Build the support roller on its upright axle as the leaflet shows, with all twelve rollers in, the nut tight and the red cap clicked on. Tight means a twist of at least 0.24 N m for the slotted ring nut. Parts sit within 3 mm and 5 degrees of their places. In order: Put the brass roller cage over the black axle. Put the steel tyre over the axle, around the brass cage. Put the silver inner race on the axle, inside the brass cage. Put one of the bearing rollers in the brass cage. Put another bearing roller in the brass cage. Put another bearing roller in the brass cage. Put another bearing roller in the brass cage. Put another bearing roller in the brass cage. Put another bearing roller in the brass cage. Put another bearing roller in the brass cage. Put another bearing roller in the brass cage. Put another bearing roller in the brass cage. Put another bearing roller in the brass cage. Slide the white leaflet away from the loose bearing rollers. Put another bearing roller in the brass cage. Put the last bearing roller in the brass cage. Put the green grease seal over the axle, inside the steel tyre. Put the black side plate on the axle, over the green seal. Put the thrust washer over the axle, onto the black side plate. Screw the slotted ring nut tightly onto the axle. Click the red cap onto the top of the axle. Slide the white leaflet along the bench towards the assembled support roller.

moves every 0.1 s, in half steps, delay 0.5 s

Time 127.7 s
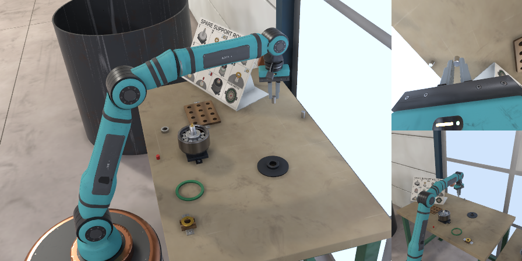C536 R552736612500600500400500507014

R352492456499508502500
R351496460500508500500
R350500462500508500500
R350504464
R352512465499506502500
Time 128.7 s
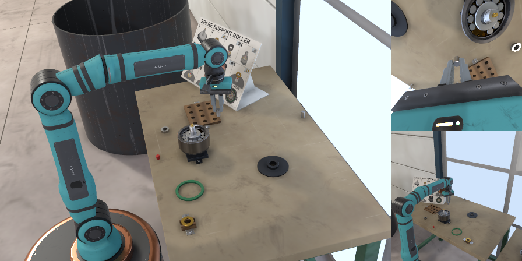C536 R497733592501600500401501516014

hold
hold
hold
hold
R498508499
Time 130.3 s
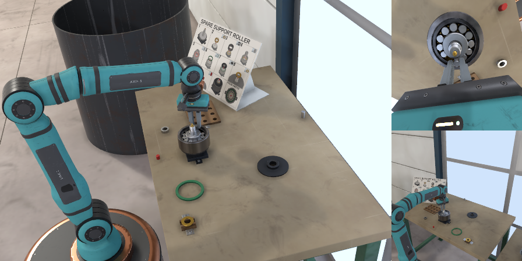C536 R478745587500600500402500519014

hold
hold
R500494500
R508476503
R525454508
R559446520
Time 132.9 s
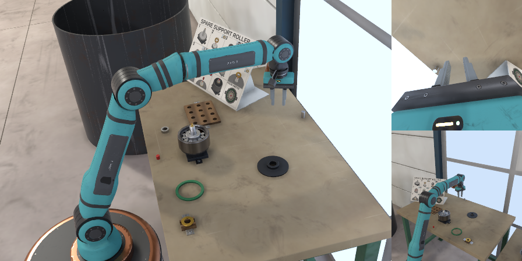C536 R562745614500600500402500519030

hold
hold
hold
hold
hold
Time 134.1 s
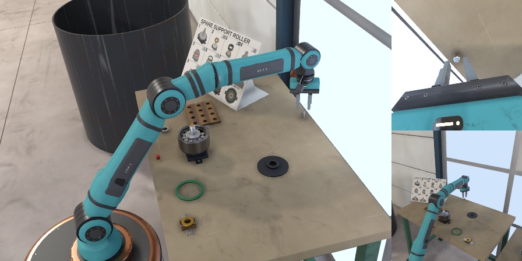C536 R586758622500600500402500519030

R498498499
R498498499502500501470
hold
hold
hold
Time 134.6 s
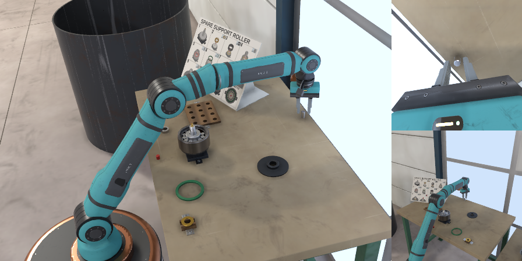C536 R586763622500600500402500519030

R496494499
R489476496500502500500
R476454490
R444436479
R412428468500504500500
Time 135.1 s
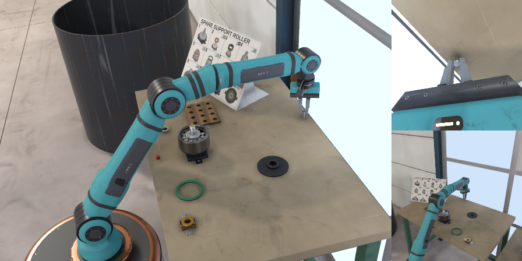C536 R586763622500600501402500519014

R385430459
R371436452500506500500
R365446450500506500500
R361452449500506500500
R359456450500506500500
R357458449
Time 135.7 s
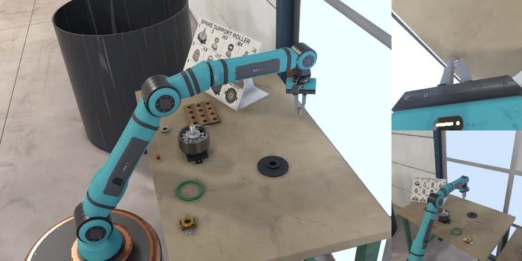C536 R580756619500600500402500520014

R357462449499504502500
R357464447499506502500
R357468447
R357470447500506500500
R355472449500506500500
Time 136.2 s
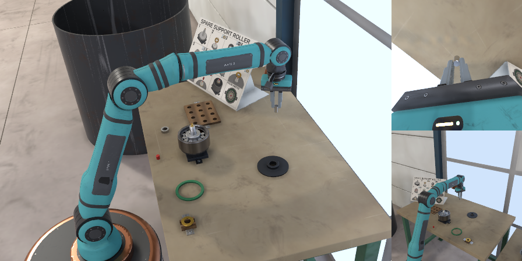C536 R554745610501600500403500524014

R355476449
R355480449499506502500
R355484449
R355490449499506502500
R360498451
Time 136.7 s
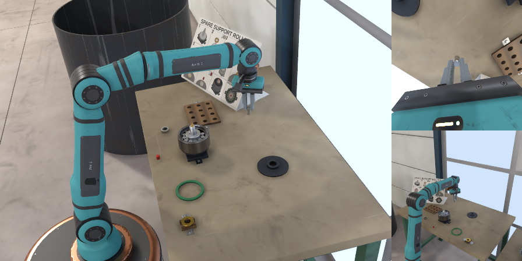C536 R527739600500600500404500527014

R383512458500504500500
R412522468500504500500
R448522480
hold
hold
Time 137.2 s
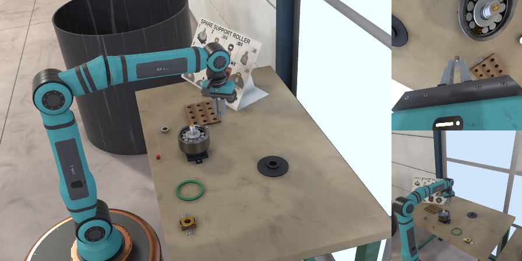C536 R499736590500600500405500531014

hold
hold
R498508499
R498520499
R497530501
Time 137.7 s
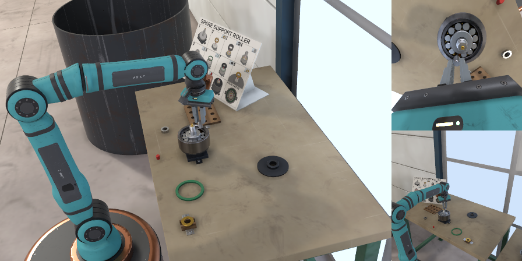C536 R482739584500600500406500533014

R497532501
R498528499
R498520499
R498512499
hold
R498500499
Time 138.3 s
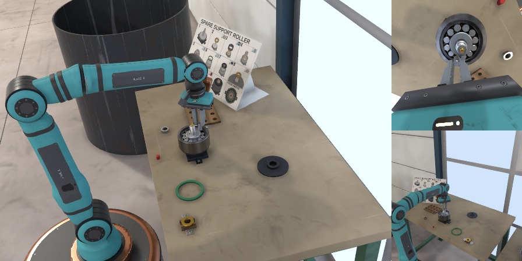C536 R482742584500600500406500533014

hold
hold
R498498499500500500510
R498498499500500500508
hold
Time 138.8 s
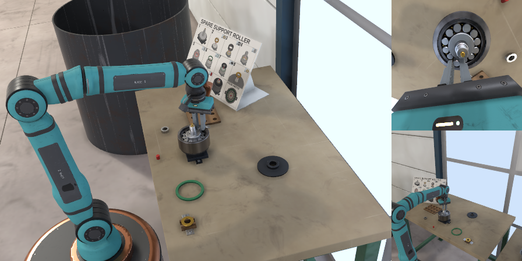C536 R482746584500600500406500533014

hold
R498482499
R498454499
R497428495500502500500
R496410488500504500500
R493420466500510500528
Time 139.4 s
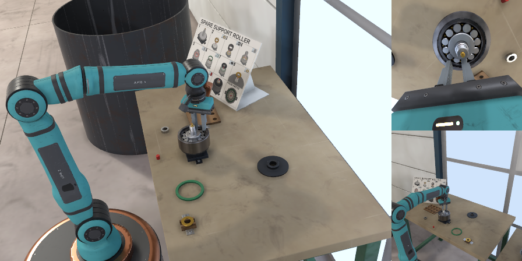C536 R482746584500600500406500533022

R486446436500514500500
R481480407500518500500
R475512386500520500500
R472534377500522500500
R473550375500524500500
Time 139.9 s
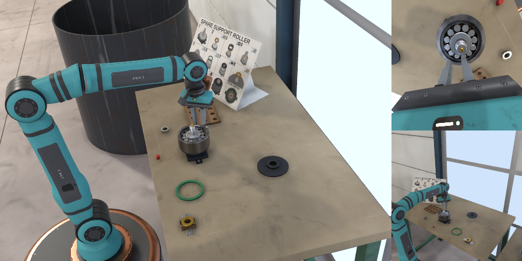C536 R482738584500600500406500534022

R473560375498524499500
R474568377498524499500
R473572379498524499500
R475578382498524499500
R475580386498524499500
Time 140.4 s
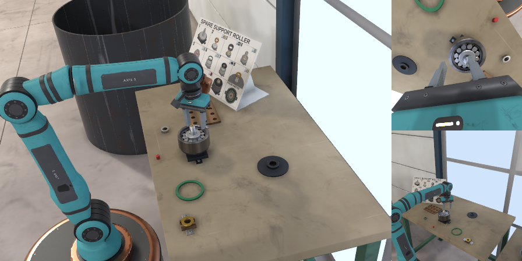C536 R479733567500600501410500544050

R475584392497524501500
R479582406497522501500
R482574428497518501500
R488556454498512499500
R492532474
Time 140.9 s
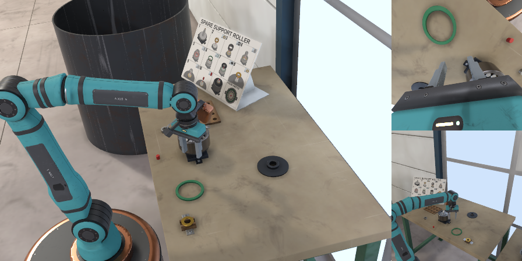C536 R474746544500600501419499558050

hold
R497504497
hold
hold
hold
